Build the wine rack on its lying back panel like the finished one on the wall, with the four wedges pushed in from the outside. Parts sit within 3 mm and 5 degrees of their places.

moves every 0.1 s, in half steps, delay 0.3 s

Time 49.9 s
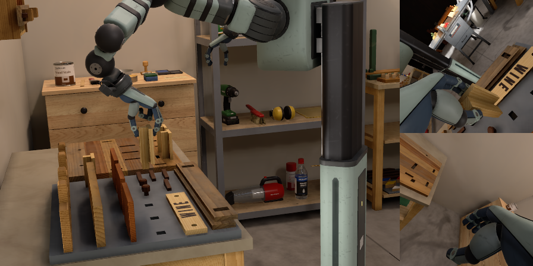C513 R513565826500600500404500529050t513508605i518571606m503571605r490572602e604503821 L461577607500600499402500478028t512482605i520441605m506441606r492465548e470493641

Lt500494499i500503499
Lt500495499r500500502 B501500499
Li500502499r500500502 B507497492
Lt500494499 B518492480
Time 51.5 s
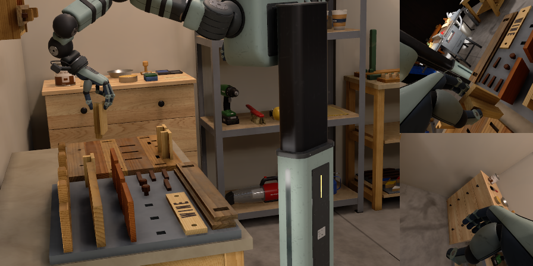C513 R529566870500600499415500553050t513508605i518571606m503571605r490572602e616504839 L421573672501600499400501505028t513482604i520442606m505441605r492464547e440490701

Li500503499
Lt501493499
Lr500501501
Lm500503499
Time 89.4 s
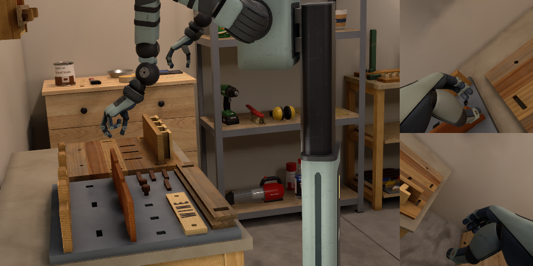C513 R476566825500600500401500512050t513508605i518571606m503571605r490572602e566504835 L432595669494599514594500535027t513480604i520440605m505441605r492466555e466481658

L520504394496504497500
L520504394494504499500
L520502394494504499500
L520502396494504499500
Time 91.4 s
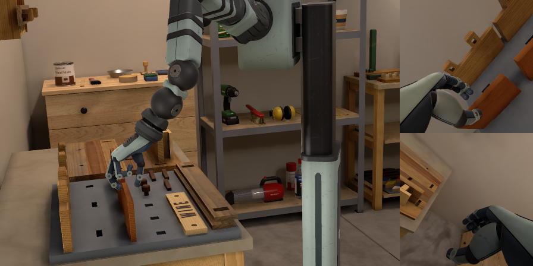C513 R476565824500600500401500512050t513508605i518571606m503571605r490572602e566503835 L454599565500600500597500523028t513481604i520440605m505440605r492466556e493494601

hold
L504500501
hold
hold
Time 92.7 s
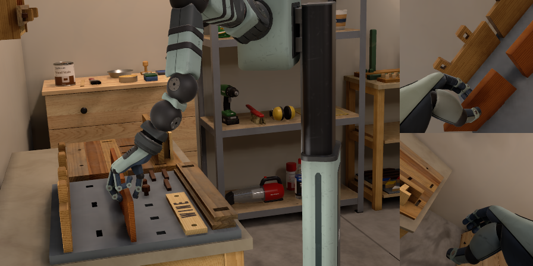C513 R476565825500600500401500512050t513508605i518571606m503571605r490572602e566503835 L453608566501600500598499522021t513478604i520444605m505444605r492466555e494501598

Lt500497500i500504500
Li500501500m500501500
Lt501488496i499506498m499505497r500500498
L502496500t502478490i498511495m499510494
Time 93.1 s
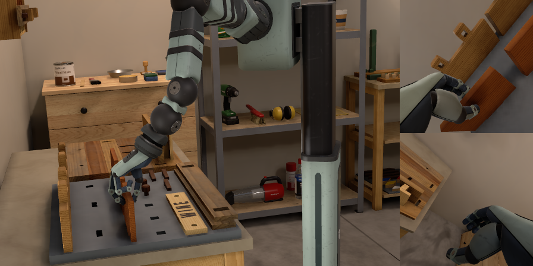C513 R476565825500600500401500512050t513508605i518571606m503571605r490572602e566503835 L453608566501600500598499522011t513473604i520449605m505449605r492466556e494502598

L502486500t502478490i498512495m499511494r500500497
L502476502t502479491i498512495
L502470502m500511495r500500498
L504466503r500500498
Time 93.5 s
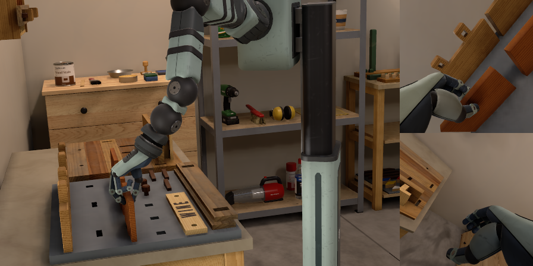C513 R476565825500600500401500512050t513508605i518571606m503571605r490572602e566503835 L453608566501600500598499522007t513471604i520451605m505451605r492466555e494501598

L504460501t502480492i498511496m500510496r500500498
L502460500t502482493i498510496m499509496r500500498
L502474500t502483493r500500498
Lt502485494i498508497m498508496r500500498
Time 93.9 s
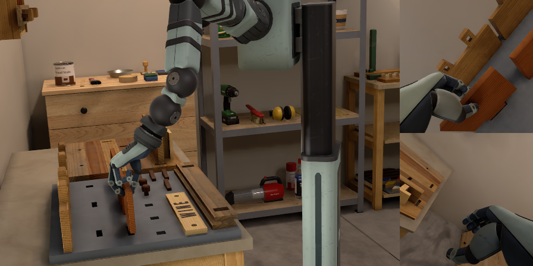C513 R476565825500600500401500512050t513508605i518571606m503571605r490572602e566503835 L453601566500600500598500522007t513471604i520452605m506451605r492466552e492495601

L502498500t501486495m498508497r500499498
Li498507497m499507497r500499498
L502494500
L502472500r500499499
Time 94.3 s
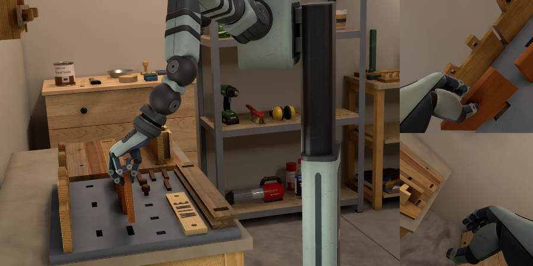C513 R476565825500600500401500512050t513508605i518571606m503571605r490572602e566503835 L453597566500600500598500522007t513471604i520452605m505451605r492466549e491493602

L501448504
L500426516500504500500e502446529
L500418530500508500500t502484494i499509497m499508496r500499499e503436539
L498434560500516500500
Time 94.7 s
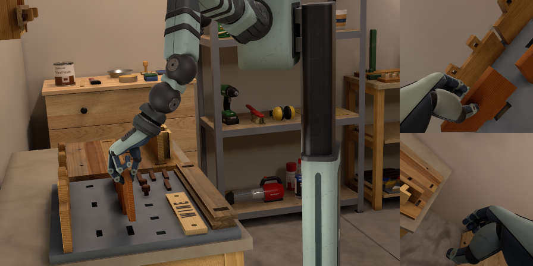C513 R476565824500600500401500512050t513508605i518571606m503571605r490572602e566503835 L453593566501600500598499522007t513471604i520451605m505451605r492465548e491489604

L494458586500524500500t502483494
L491478600502530500500
L490492602502530500500t502484494
L491498600500530500500
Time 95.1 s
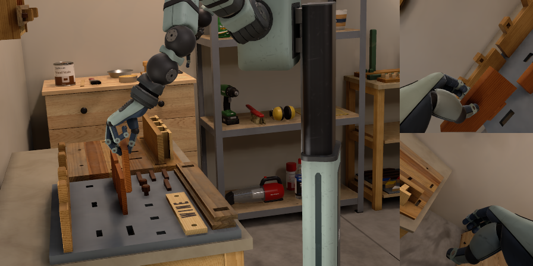C513 R476565825500600500401500512050t513508605i518571606m503571605r490572602e566503835 L452580573500600499599500516007t513471604i520452605m505452605r492464547e491478611

L490498602500530500500
L492496604502530500500t501485495i498508497m500507497
L492496604502530500500
L492498602500530502500
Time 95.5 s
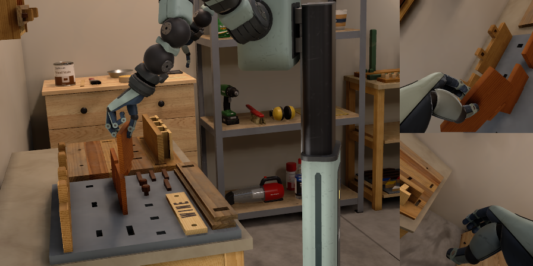C513 R475566825500600500401500512050t513508605i518571606m503571605r490572602e566503835 L449577595500600499600500493007t513471604i520452605m505451605r492464547e487472620

L493500600500530502500t501486495
L491498600500528500500
L490498602500528500500i499507497m500506497
L492498602502530500500
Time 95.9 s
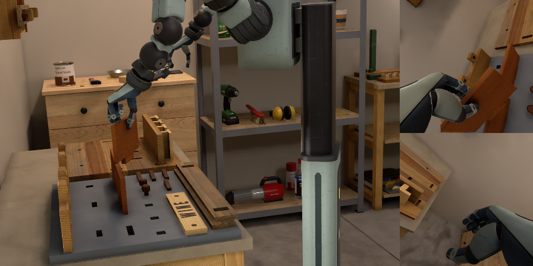C513 R476566825500600500401500512050t513508605i518571606m503571605r490572602e566503835 L447577618499600500596501471007t513471604i520451605m505451605r492464547e484469629

L491498600502530500500
L491498600500530500500
L491498600500530500500
L493498600502530500500
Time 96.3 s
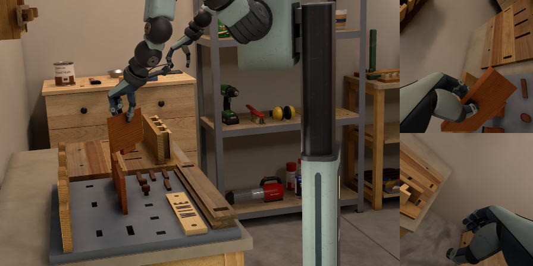C513 R476566825500600500401500512050t513508605i518571606m503571605r490572602e566504835 L444577640499600500587501450007t513471604i520451605m506451605r492464547e480467640

L493498600502528500500t502485495i498508498m499507497
L491498600502528502500
L491498600500530502500
L491496600500530500500
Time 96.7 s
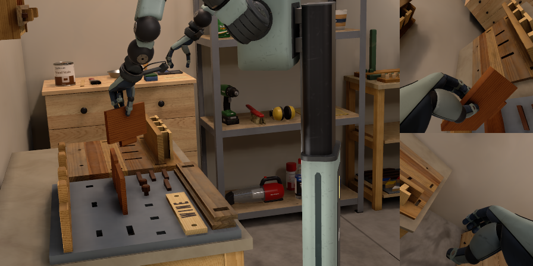C513 R476566825500600500401500512050t513508605i518571606m503571605r490572602e566504835 L441577663499600500573500432007t513471604i520451605m506451605r492464547e477467653

L491498598502530500500t501487495i499508497
L489500597502528500500t501488496i499507497m500506497
L489502597502528500500t501489496
L491512596502528502500i499506498m500505498
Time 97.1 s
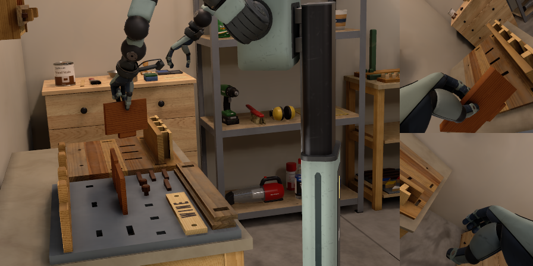C513 R476566825500600500401500512050t513508605i518571606m503571605r490572602e566504835 L438577686499600500556500417007t513471604i520451606m505451605r492464547e476468666

L492524590502526502500
L493538570500522500500t501487496i499507498m499506498
L496552546500514500500i498507497m499506497
L499564522
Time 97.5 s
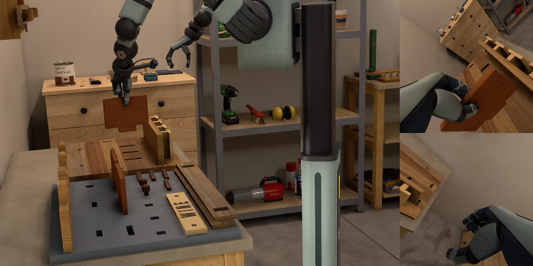C513 R476566825500600500401500512050t513508605i518571606m503571605r490572602e566504835 L435578708499600501536501407008t513471604i520452605m506451605r492464547e474472678

L499570504502502502500t501488496
L502566498
L503556496t501486495
L501532496
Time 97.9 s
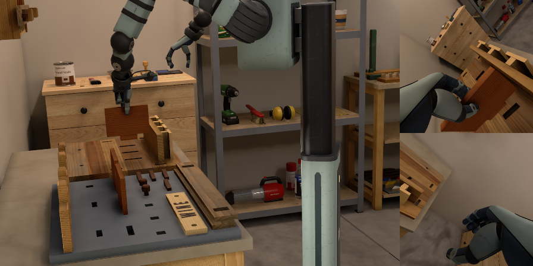C513 R476566825500600500401500512050t513508605i518571606m503571605r490572602e566504835 L434590720499600501525501403007t513471604i519451605m505451605r492464547e469483684

L501508496500500500500i499508497m500506497
Lt502485494
hold
hold
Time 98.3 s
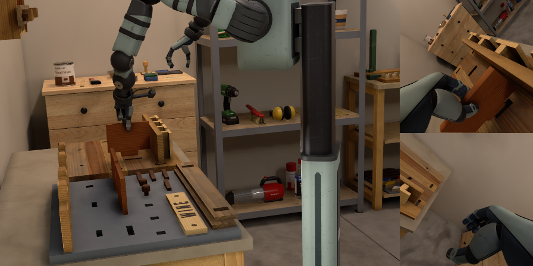C513 R476566825500600500401500512050t513508605i518571606m503571605r490572602e567504835 L434602720498600501525501403007t513471604i519451605m505451605r492464547e464493685

hold
Lt501484494i499509497m499508497
L501498496t502483494
hold
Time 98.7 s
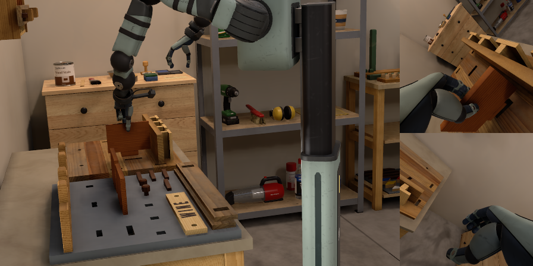C513 R476566825500600500401500512050t513508605i518571606m503571605r490572602e567504835 L434602720498600501525501403007t513471604i519451605m506451605r492464547e464493685

Lt502484494m499508496
Lt501485495
Lt501487495i498508497m499507497
L506502499t501488496i498507497m500506497
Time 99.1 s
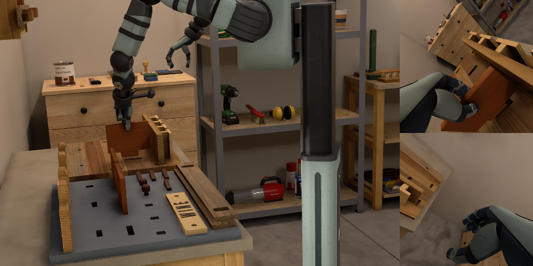C513 R476566825500600500401500512050t513508605i518571606m503571605r490572602e567504835 L434602719498600501525501403007t513471604i520451605m505451605r492464547e464493685

L516506500504502503500
L518510500504504503500
L512510500t501486495
L506512499i499508497
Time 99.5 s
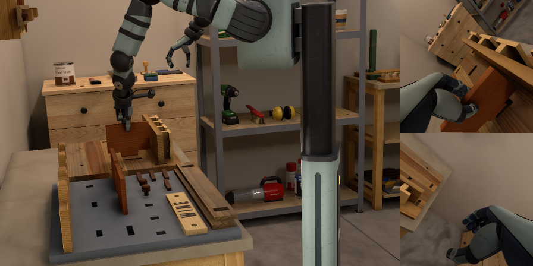C513 R476566825500600500401500512050t513508605i518571606m503571605r490572602e567504835 L434602719498600501525501403007t513471604i520451605m505451605r492464547e464493685

L502516498502500500500t501485494m499507497
L500520498
L500522498t502484494
L502518498
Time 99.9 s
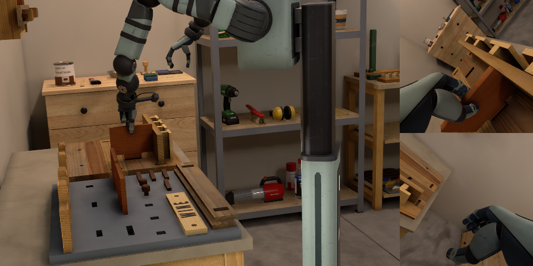C513 R476566825500600500401500512050t513508605i518571606m503571605r490572602e567504835 L437604720497600502523503403007t513471604i519451605m506451605r492464547e464495685

Lt502483494i499509497m500508496
hold
hold
hold
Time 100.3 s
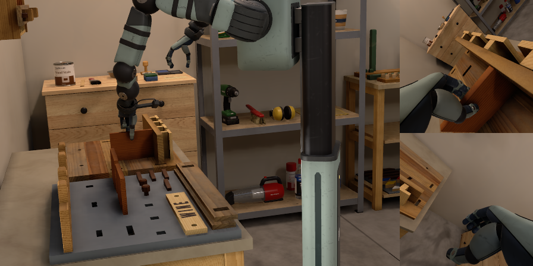C513 R476566825500600500401500512050t513508605i518571606m503571605r490572602e566504835 L436609720497600503523504403007t513471604i520451605m505451605r492464547e462499685

L503498496t501492497i499504498m500504498
L503496496t499500500i499500500m499500500
Lt500501500i500499500m500499500
Li500499500
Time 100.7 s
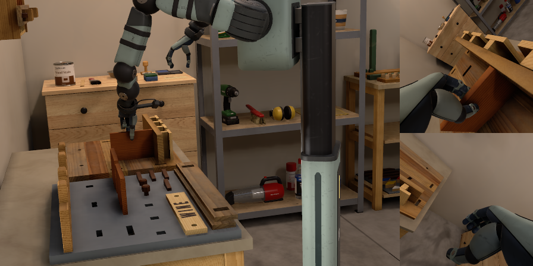C513 R476566825500600500401500512050t513508605i518571606m503571605r490572602e566504835 L436609720497600503523504403007t513471604i520452605m506451605r492464547e462499685

Lt500500499i500499500m500499500
L500494498t500501500i500499500m500499500
L501472496t500505500i500495500m500495500
L503450490500502500500t500509501i500491500m500491500r500501504e514460504
L503446464500514502500t500507501
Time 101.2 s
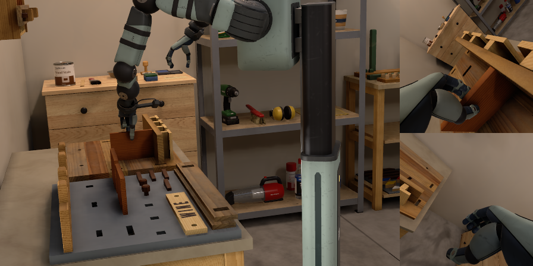C513 R476566825500600500401500512050t513508605i518571606m503571605r490572602e567504835 L437609720497600503523504403011t513473604i520450605m506450605r492464547e462499685

L505456434500526500500t500504500r500501504
L504474414500534500500r500501504
L502488407500536500500r500501504
L504496408498536500500r500501504
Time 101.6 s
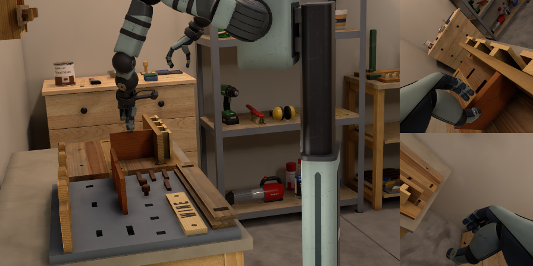C513 R476566825500600500401500512050t513508605i518571606m503571605r490572602e567503835 L437599715497600503516504401027t513480605i520441605m505441605r492465550e464491681

L506498410498536500500
L506500412498536500500
L504500410498536500500
L504500408500536500500
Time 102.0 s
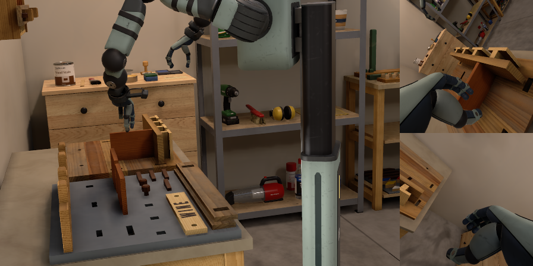C513 R475566825500600500401500512050t513508605i518571606m503571605r490572602e566503835 L438596695498600503488503401028t513481604i520441605m505440605r492466555e461492670

L504500408500536500500
L506500408498536500500
L506500408498536500500
L506500412498536500500e499520445
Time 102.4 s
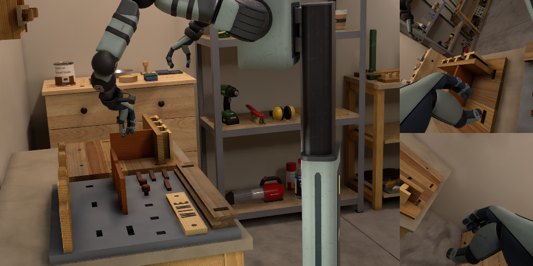C513 R476566825500600500401500512050t513508605i518571606m503571605r490572602e567504835 L439596678499600503465502407028t513481604i520440605m505440605r492466555e459495663

L506500410498536500500e501520446
L506500410498536500500e503520448
L506500410498536500500e504520452
L504500410500536502500e506520454
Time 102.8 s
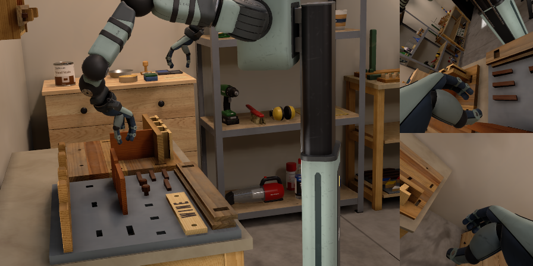C513 R476566825500600500401500512050t513508605i518571606m503571605r490572602e567504835 L440596655500600502437501422028t513481604i520440605m505440605r492466555e458501650

L506500410498536502500e505522460
L508500412498534500500e505526466
L506500412498536500500e507528465
L506502412498536502500e508528469
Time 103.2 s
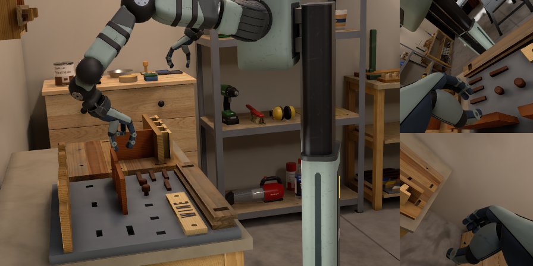C513 R476565825500600500401500512050t513508605i518571606m503571605r490572602e566504835 L441597635500600501418501442028t513481604i520440605m505440605r492466555e460505640

L506504414498534502500e508524473
L507510432498526500500e509524477
L506514454500518500500
L503510476500510502500
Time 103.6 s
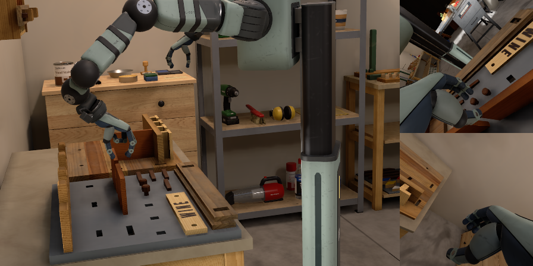C513 R476566825500600500401500512050t513508605i518571606m503571605r490572602e566504835 L442597616500600500406500467028t513481604i520440605m505440605r492466555e461511633

hold
hold
hold
hold
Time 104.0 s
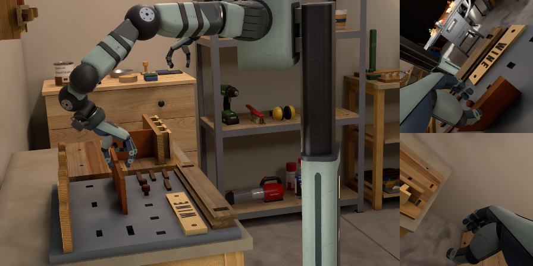C513 R476565825500600500401500512050t513508605i518571606m503571605r490572602e566504835 L443599607500600499402500478028t513481604i520440605m505440605r492466555e462514630

hold
L504498503
hold
L504500503
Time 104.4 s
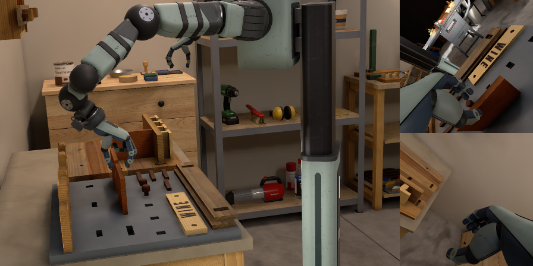C513 R476566825500600500401500512050t513508605i518571606m503571605r490572602e566504835 L443599607500600499402500478028t513481604i520440605m505440605r492466555e462514630

hold
hold
hold
L504516499i500501500m500501500
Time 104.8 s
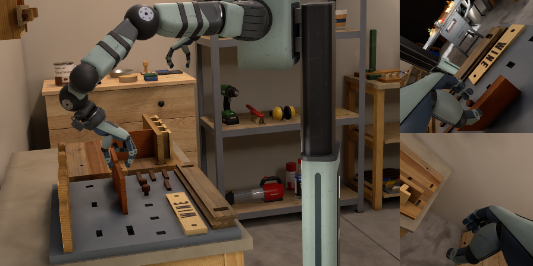C513 R476566825500600500401500512050t513508605i518571606m503571605r490572602e566504835 L443599608500600499402500478028t513481604i520440605m505440605r492466555e462514631

L502532498500502500500t500495499i499503499m500503499
L502538500t500499500i500502500m500502500
L502536500500500500500t500497500i500504500m500504500
L504522501t500495500i500507500m500507500
Lt500491501i500505500m500505500
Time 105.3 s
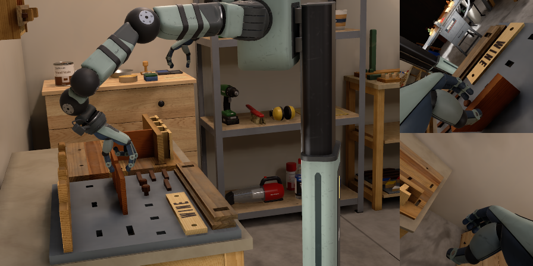C513 R476566825500600500401500512050t513508605i518571606m503571605r490572602e566504835 L443604607500600499402500479024t513479604i520442605m505442605r492466555e462519630

Lt500494501i500505500m500505500
Lt500497500i500504500m500504500
L502498500t500497499i500502500m500502500
Lt501486495i499506498m499506497r500500498
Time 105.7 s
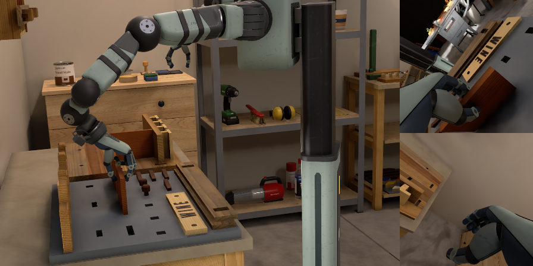C513 R476565825500600500401500512050t513508605i518571606m503571605r490572602e566504835 L443608607500600499402500479013t513473605i520448605m505448605r492466555e462521630

Lt502478491i498509496m499509495
L502496500t502478491i498509496r500500497
L502486500i498510497m500509496
L504474501i499510496m500510495r500500498
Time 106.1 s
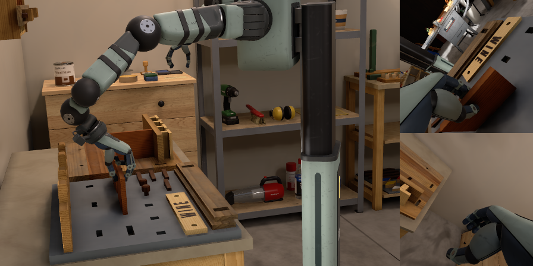C513 R476566825500600500401500512050t513508605i518571606m503571605r490572602e566504835 L443608607500600499402500479009t513471604i520450605m505450605r492466555e463521629

L504470501i499511496r500500498
L502466502t502481492i499510496m499509496r500500498
L502462500t502482493i498508497r500500498
L504460501t502483493m499508496r500500498
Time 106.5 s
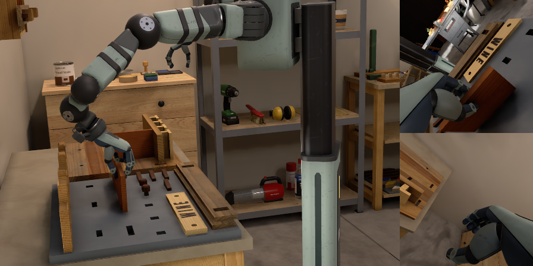C513 R476565825500600500401500512050t513508605i518571606m503571605r490572602e566504835 L443606607500600499402500478007t513470604i519450605m505450605r492466552e462519630

L504474501t502484494r500499498
Li499508497m500507497r500499498
hold
Lr500499499
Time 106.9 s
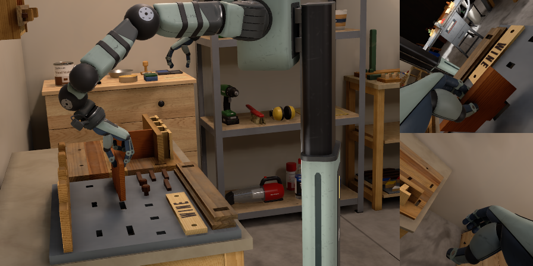C513 R476566825500600500401500512050t513508605i518571606m503571605r490572602e566504835 L443598607500600499402500478007t512470604i519450605m505450605r492466550e462513631

L504494501
L504472501
L501448504
L500426516500496500500e507438509
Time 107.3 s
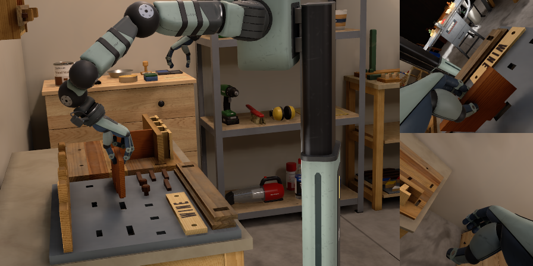C513 R476566825500600500401500512050t513508605i518571606m503571605r490572602e566504835 L443597607500600499402500478007t513470604i520450605m505450605r492465548e462512631

L501418534500490498500e510424515
L499436566500480498500t502485494
L496462590500470500500
L493480600500466500500
